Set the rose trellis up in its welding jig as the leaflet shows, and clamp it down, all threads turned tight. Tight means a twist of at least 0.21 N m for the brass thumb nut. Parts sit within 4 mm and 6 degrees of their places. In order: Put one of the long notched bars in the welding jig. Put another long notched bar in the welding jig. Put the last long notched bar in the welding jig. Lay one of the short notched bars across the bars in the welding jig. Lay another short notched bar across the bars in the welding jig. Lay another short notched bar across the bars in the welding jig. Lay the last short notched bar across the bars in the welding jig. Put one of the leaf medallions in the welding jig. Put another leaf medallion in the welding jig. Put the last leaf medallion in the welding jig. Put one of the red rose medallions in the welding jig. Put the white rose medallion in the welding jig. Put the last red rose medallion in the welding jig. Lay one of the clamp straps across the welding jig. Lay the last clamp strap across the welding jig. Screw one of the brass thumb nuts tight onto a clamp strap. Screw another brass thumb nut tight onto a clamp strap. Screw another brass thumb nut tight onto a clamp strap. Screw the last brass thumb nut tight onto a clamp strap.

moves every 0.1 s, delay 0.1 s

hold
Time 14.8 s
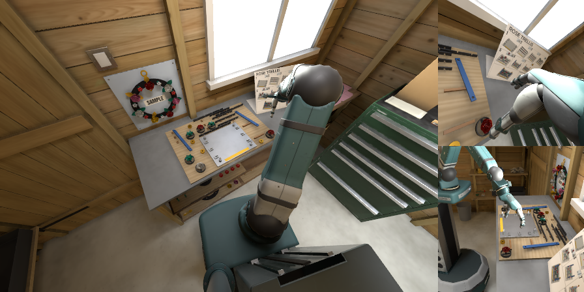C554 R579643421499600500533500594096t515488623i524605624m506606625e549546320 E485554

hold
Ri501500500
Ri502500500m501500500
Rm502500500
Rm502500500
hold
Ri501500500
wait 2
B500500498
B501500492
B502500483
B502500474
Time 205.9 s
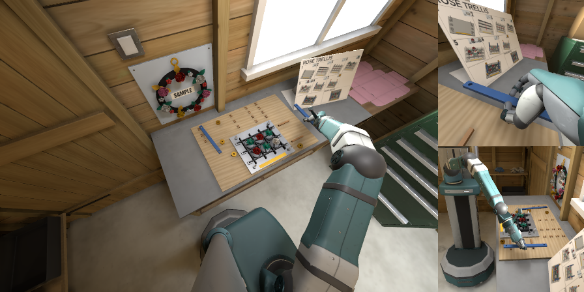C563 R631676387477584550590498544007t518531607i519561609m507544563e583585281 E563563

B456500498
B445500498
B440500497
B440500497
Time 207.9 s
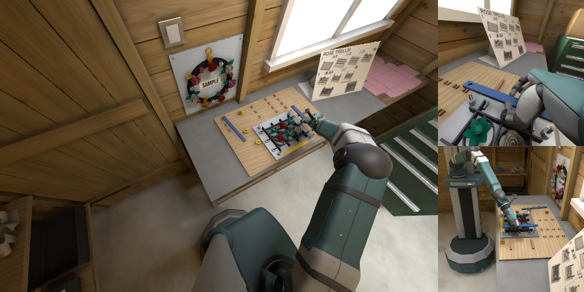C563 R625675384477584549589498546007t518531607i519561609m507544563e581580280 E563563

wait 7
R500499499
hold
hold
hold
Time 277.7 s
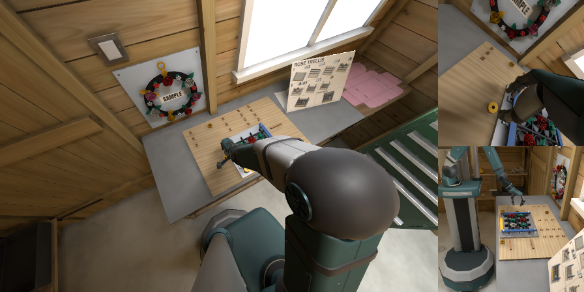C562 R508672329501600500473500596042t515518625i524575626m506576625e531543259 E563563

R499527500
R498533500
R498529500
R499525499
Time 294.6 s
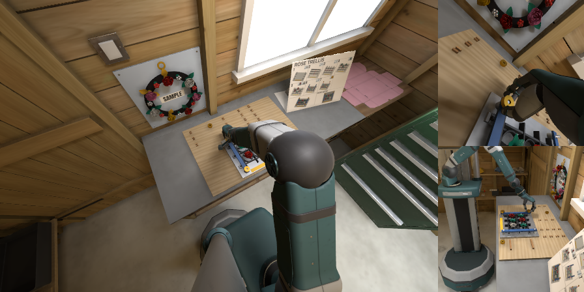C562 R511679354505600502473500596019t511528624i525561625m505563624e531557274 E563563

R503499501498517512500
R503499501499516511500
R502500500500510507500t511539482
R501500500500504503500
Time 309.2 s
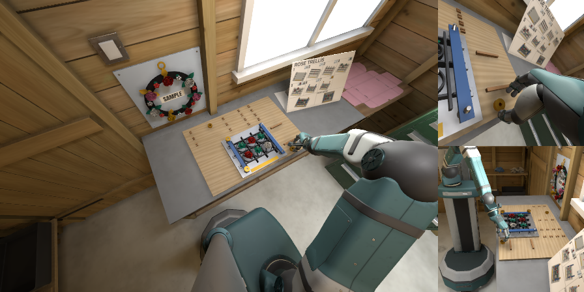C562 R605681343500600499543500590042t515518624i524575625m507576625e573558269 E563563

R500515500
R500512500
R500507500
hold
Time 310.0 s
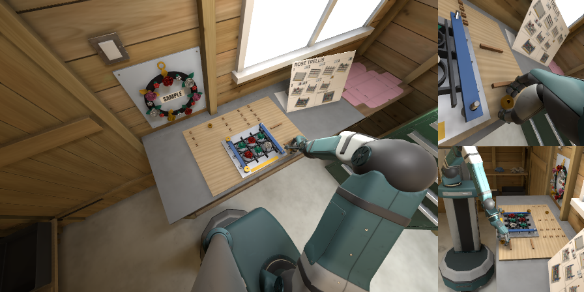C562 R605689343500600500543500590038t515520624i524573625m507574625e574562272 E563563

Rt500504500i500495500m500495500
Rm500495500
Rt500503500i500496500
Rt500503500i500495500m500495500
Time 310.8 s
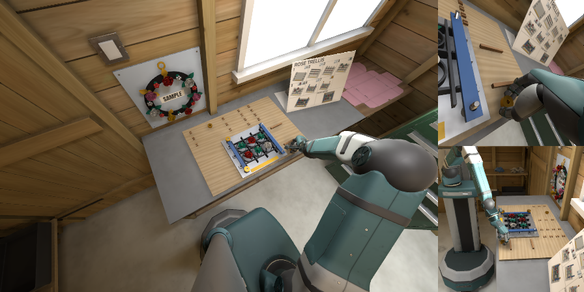C562 R605689343500600500543500590025t515524624i524564626m507565626e574562272 E563563

Rt502519495i498494498m499493497
Rt502517496
Rt501516496i499492498m500492497
Rt501516496i499491498m500491497
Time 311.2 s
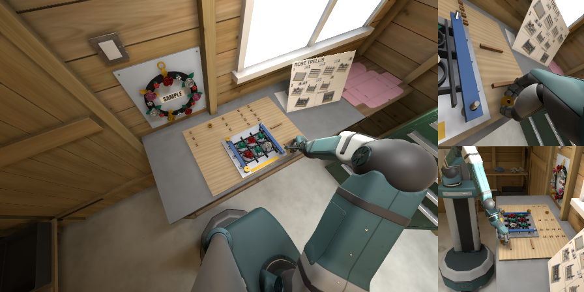C562 R605689343500600500543500590022t515527624i523564625m506565625e574562272 E563563

hold
hold
hold
R499487499t501518495i499491497
R495473498500499500500
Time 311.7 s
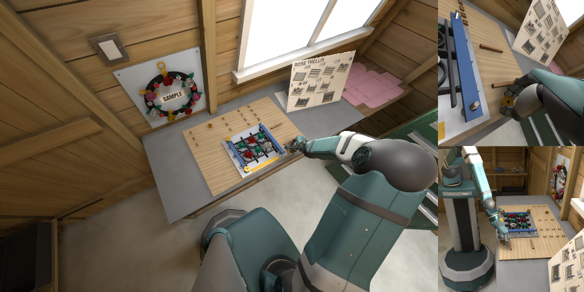C562 R605689343500600500543500590022t515527624i524564626m506564625e574562272 E563563

R483464493500497500500
R470464488500495500500m500491496
R461467485500494500500
R460473485500494500500
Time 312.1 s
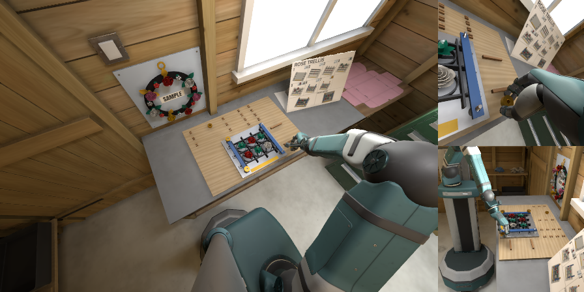C562 R598676341501600500540500592021t515527624i524563625m506564625e569552265 E563563

R471491489500495500500
R484507495500497500500
R493511499
hold
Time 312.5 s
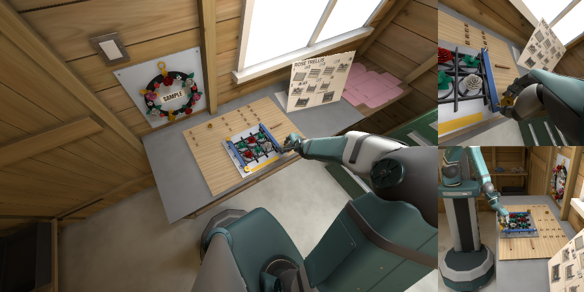C562 R587671336501600501533499594021t515527624i524563625m506564625e563546261 E563563

hold
hold
hold
hold
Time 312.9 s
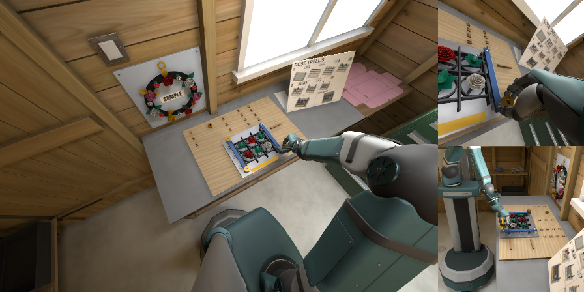C562 R586673336501600500533499594021t515527624i524563625m506564625e563547261 E563563

hold
R500504500500501501500
R500509501501502502500
R501510501
R501508501
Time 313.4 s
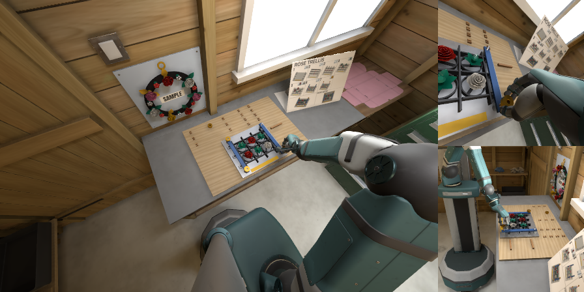C562 R586674336500600501535499594021t515527624i524563625m506564625e563548263 E563563

R500507500500500500500
R500506500
R500504500
hold
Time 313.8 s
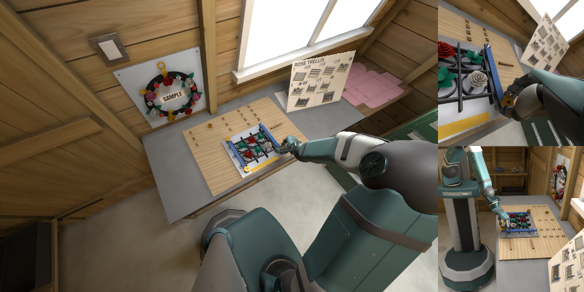C562 R586678337499600501535499594021t515527624i524563625m506564625e564550265 E563563

hold
hold
hold
R502500499506514509500
R504501498512528518500
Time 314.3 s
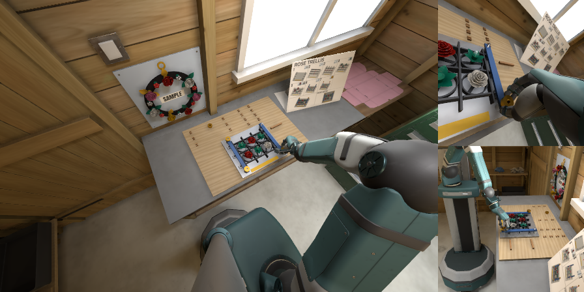C562 R586678337499600502536499593021t515527624i524563625m506564625e564550265 E563563

R505501497516534523500
R504501496515532522500t502515496i498494498m500494498
R503501498510520514500t501505499i499498500m500498500
R501501499503507505500t500499500i500501500m500501500
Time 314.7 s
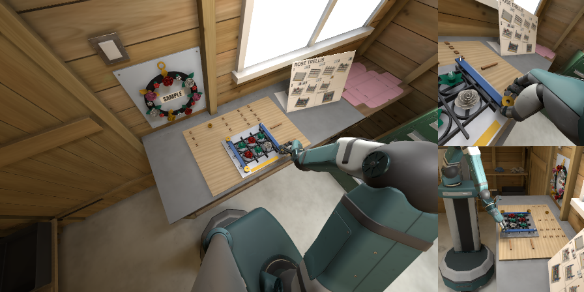C562 R586678336476593527574499567022t514527624i524563625m506564625e566550265 E563563

R501501500499499500500t500497500i501503500m500503500
R500501501498497498500t500496500i500505500m500505500
R500500501497494496500t501491500i500512500m500511501
R499498503494491494500t501492500i499510500m500509501
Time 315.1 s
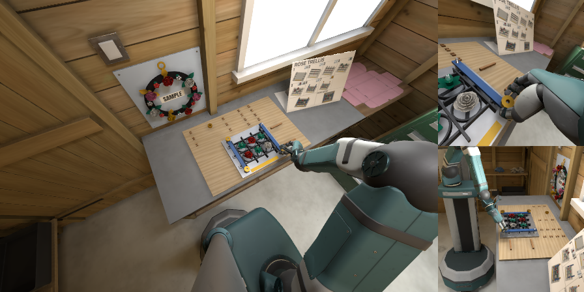C562 R587678336476593527574500568030t514523624i524567625m507568625e566551265 E563563

R495497512491482489500t501496500i500506500
R492496522488473484500m500501500
R493497528488469482500t500501500
R499498528490471482500t500501500
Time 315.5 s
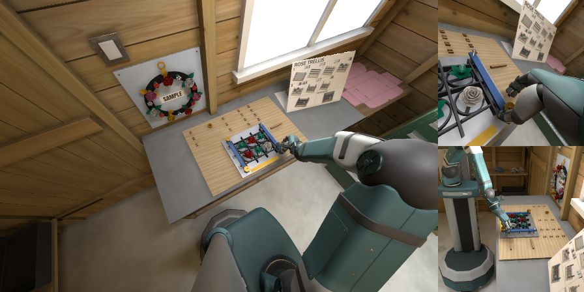C562 R585677342488599508551499586044t515516624i524575626m507575626e565551266 E563563

R510499521495483489500t499504500
R518500510498496496500t497504500
R522500496500503499500t493505500
R519500485501504500500t492502500
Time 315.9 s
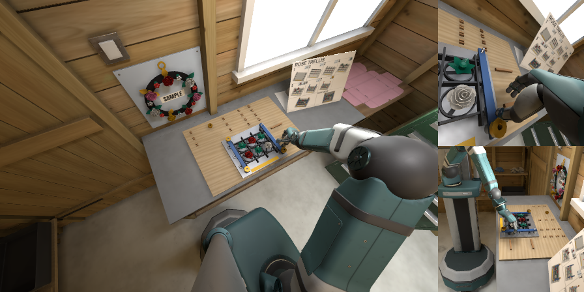C563 R590677348500600499533501594040t519520625i524575626m507575626e565554269 E563563

R507500478501503500500t494499500
R496500477t497498500
R486500483500499500500t500496500
R480500491500497500500t502495500
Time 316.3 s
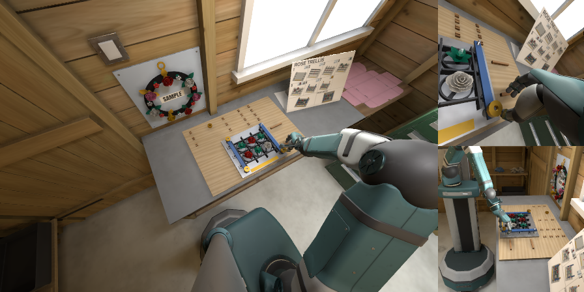C562 R592677340501600500536500593038t510522624i524575626m507575626e566552266 E563563

R478501503499496500500t505495500
R482500514500496500500t508498500
R492500522t507502500
R503500524t506506500
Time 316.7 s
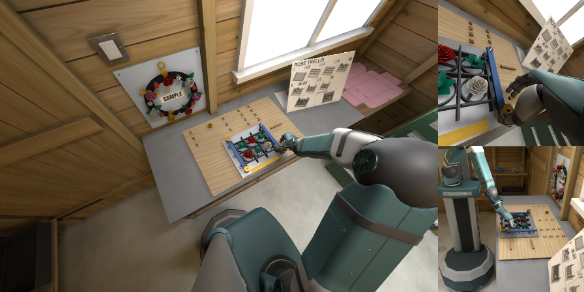C562 R584677342501600500531500595049t513511624i524575626m507575626e564551267 E563563

R514500519500502500500t503509500
R521499511500503500500t499510500
R523499497500504500500t495508500
R519500486500504500500t493504500
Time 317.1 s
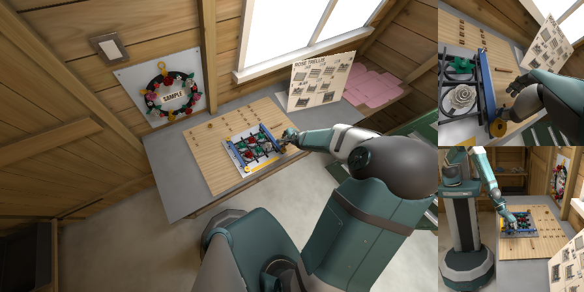C563 R590677348500600499533500594040t521520624i524575626m507575626e565554269 E563563

R508500479501503500500t494500500
R497501477t495497500
R485501482500499500500t497494500
R478501491499496500500t500491501
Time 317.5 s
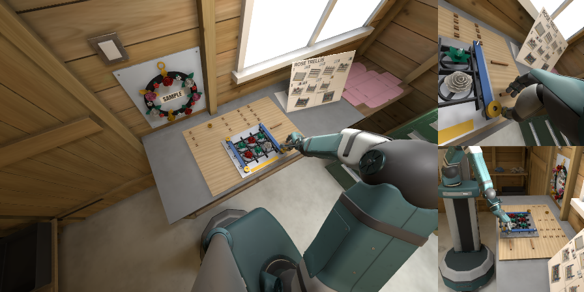C562 R592677340501600500537499593034t512526623i524575626m507575626e567552266 E563563

R477501503499495500500t504491501
R482500515500496500500t508495501
R492500522t509500501
R503499524t507505500
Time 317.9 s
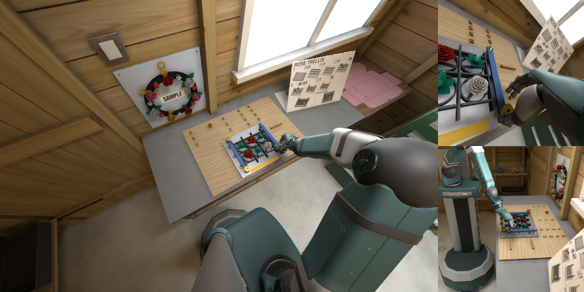C562 R584677342501600499531500595049t513511624i524575626m507575626e564551267 E563563

R514499519501502500500t503509500
R521499511501503500500t499511500
R523500498500504500500t495510500
R519500486500504500500
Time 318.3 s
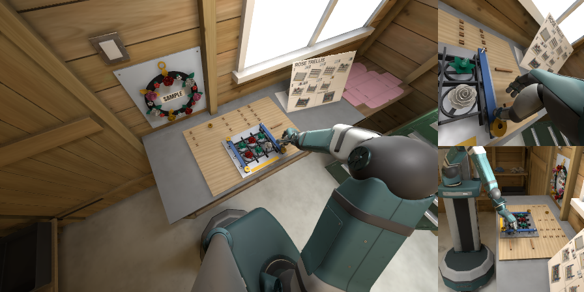C563 R590677348500600500534500594041t524519625i524575626m507575626e565554269 E563563

R508500479t492501499
R496500477t493497500
R485501482500498500500t494493500
R478501491500496500500t498490501
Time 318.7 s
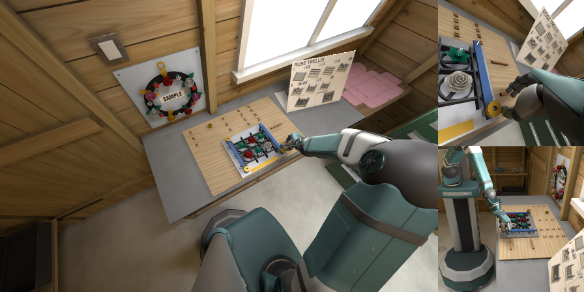C562 R592677340500600500537500593032t512528623i524575626m507575626e567552266 E563563

R477501503500495500500t503490501
R481500515500496500500t507493501
R492500522t509498501
R503500525t508504501
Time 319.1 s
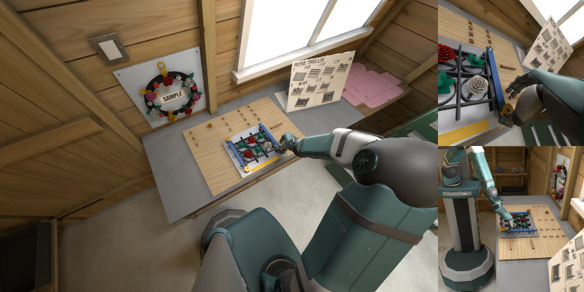C562 R584677342501600500531500595050t511510624i524575626m507575626e564551267 E563563

R514500519500501500500t505509500
R521499511500503500500t500512500
R523499498501504500500t495511499
R519500487501504500500t492508500
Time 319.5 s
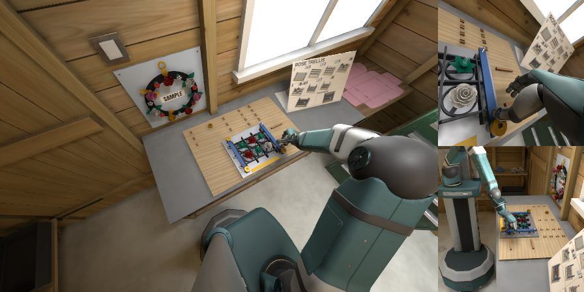C563 R590677348500600499534501594042t527518624i524575626m507575626e566554269 E563563

R508500479t490502500
R496501477500498498500t491497500
R483502480499482487500t491492501
R474502485499468478500t496490501
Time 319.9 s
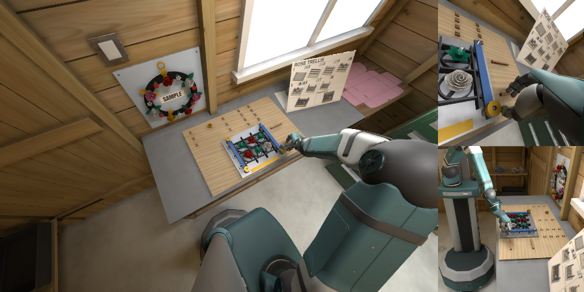C563 R592677340503600500534499594033t513527623i524575626m507575626e567552266 E563563

R480501493499474481500t499492501
R492500498t503496501
Rt504499500
hold
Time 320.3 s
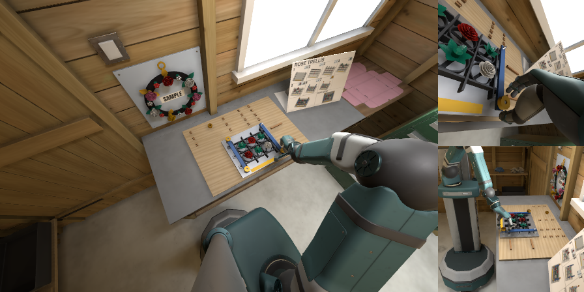C562 R587678337523597503504496600043t512518625i524575626m507575626e563550266 E563563

R499500500500500500500
Rt501500500
R499501500500497498500t501500500i499499500m500499500
R495502497499484487500t501509499i499495499m500495499
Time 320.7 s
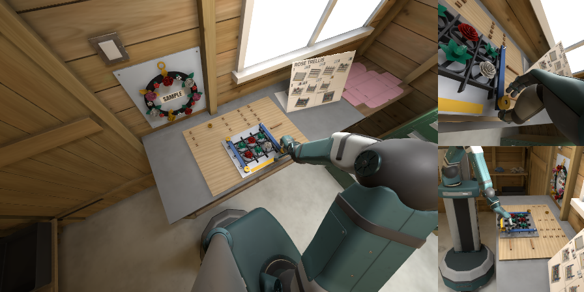C562 R587678337523597503504496600042t515518624i524575626m507575626e563550266 E563563

R492503495498472476500t500505500i500495500m500495500
R494502496499478481500t500504500i500495500m500495500
Rt500502500i500496500m500495500
Rt500503500i500495500m500495500
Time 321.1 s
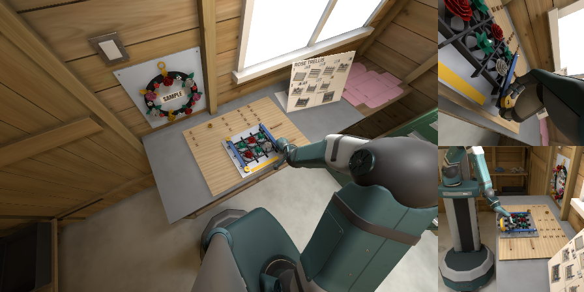C562 R586678336544589511476500597031t515524624i524570625m506570625e562550266 E563563

Ri500495500m500495500
Rt500498500i500495500m500495500
R500501500499501501500i500495500m500499500
Ri500495500
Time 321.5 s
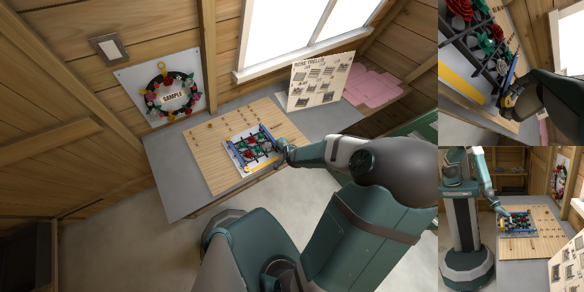C562 R585678336544589511476500597026t515524624i524565625m507565626e561550266 E563563

R501501499499502502500t501509499i500496499m500495498
R502500500499510509500t502525493i499489496m499488495
R504500501498520517500t504538485i497482492m499481491
R505500501498525521500t505538483i497481492m499480490
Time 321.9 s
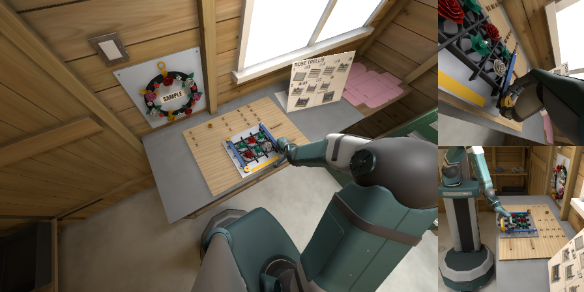C562 R585678337536593506485499599022t514526624i524563625m506564625e562550266 E563563

R505500501500526521500t505532488i497484494m499483493
R504500500502526519500t504527491i498487496m499485495
R504500500504526519500t504529490i497486495m498485494
R504500499505527518500t505532487i497484494m499483493
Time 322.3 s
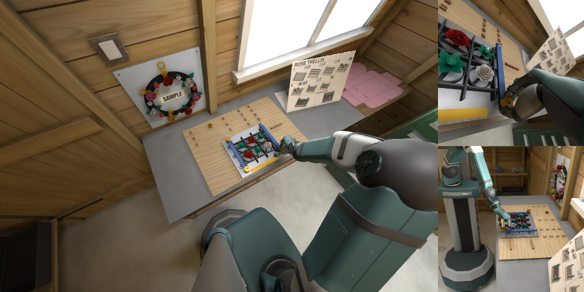C562 R586678337508600498522500597021t514527624i524562625m506563625e563550266 E563563

R504501498507527517500t506536484i497482492m499481491
R504501498509526517500t506538483i497481492
R503501497510524515500t505534486i497483493m500483492
R502501498507516510500t506537483i496481492m499481491
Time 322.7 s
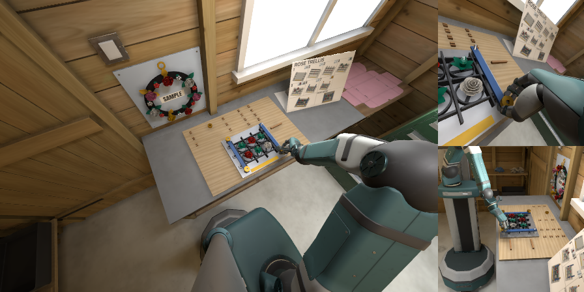C562 R586679336485598511557500582020t514527624i525562625m506562624e565550265 E563563

hold
Rt506538483
Rm499482492
Rt503529490i497485495m500487495
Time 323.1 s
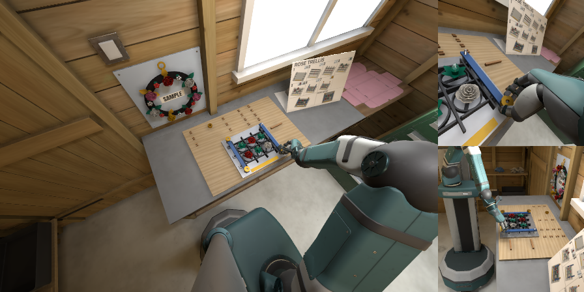C562 R587679336481597516565500576020t516527624i524562625m505562624e566551265 E563563

R499500500500499499500t500511498i499495499m501496499
R499500500499498499500t499499500i500501500m501502500
R499500501499497498500t499497500i500503500m500504500
R498500501497493496500t499496499i500504499m500505500
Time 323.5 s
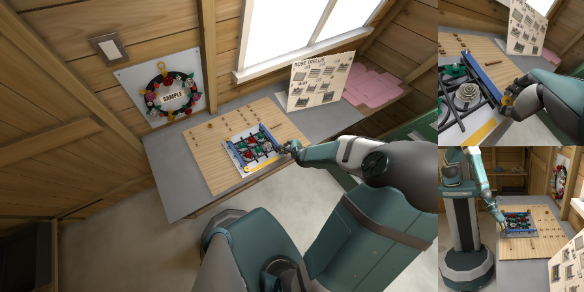C562 R587679336481597515563500578023t516525624i525564626m505563624e566551265 E563563

R496500503492477485500
R495500503488462475500
R495500502490462474500i500502500
R495499501494469478500t500501501i500502501m500501501
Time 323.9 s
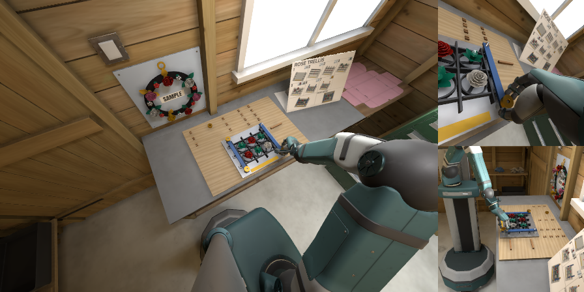C562 R586679336503600500531499595030t516522623i525567625m506567624e565551265 E563563

R496500500497474481500i499502501m501502501
R496500500498477483500t499504501i499496501m501497501
R497501499499485489500t499505500i499494500m501496500
Rt499506500i500494500m500495500
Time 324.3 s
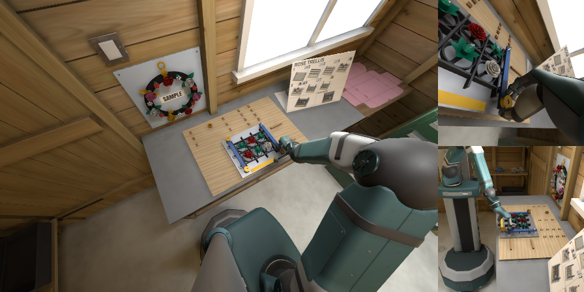C562 R586679337529596501495500600028t515524625i524568626m506567625e563550266 E563563

R500501500500500500500t500501500i500493500m500495500
R500501500t501508498i500495498m500496498
R500501500500501501500t502524492i498488495m499490495
R500501499t504539484i497483493m499484492
